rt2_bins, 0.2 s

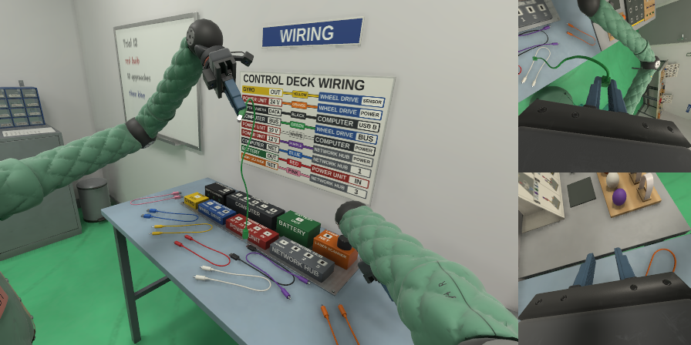R 835 -422 120, 5 -73 -68, -100 -8 0, 36. L 631 -56 510, 2 -70 -71, -42 -65 63, 14. Base. Camera 268 -576 587, 60 73 -34, 78 -62 4

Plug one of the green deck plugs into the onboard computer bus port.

0 128 128 128 128 128 128 173 128 128 128 128 128 128 255 128 128 128
